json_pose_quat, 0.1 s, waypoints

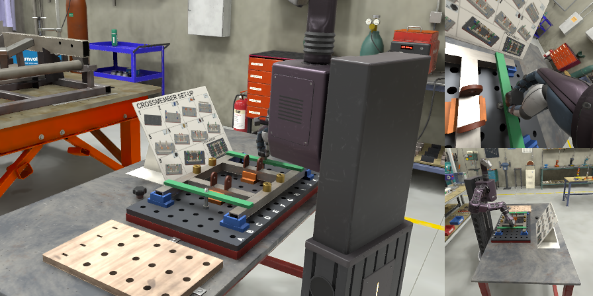R 425 -267 97, 1 0 -100, 89 -46 1, 30, tips 11 18 104, 20 60 105, 5 61 105, -9 35 47, -18 35 43. Base. Camera -582 863 588, 70 -65 -31, -67 -74 3
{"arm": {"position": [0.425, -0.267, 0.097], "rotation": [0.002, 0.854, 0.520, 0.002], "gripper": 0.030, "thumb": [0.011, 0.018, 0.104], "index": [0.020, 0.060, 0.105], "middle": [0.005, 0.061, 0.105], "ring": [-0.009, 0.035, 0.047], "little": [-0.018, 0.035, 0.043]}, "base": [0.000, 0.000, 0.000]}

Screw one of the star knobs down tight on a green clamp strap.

{"arm": {"rotation": [0.000, 0.882, 0.471, -0.002], "gripper": 0.016, "thumb": [0.016, 0.050, 0.091], "index": [0.018, 0.041, 0.100], "middle": [0.005, 0.044, 0.099], "little": [-0.018, 0.034, 0.044]}}
